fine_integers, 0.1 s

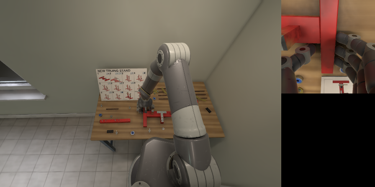R 472 237 32, 0 0 -100, -18 98 0, 40, tips 0 -39 177, 30 24 177, 0 24 177, -30 25 177. Base. Camera 9 173 980, 54 12 -83, 22 -98 0
47163,23712,3179,2909,-31259,47,4031,0,-3915,17682,3034,2357,17688,0,2446,17693,-3034,2509,17714,0,0,0

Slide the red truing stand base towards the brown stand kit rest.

47192,23628,5664,2901,-31257,49,6401,0,-4315,17582,3034,4457,17688,0,4546,17693,-3034,4509,17714,8,0,-9
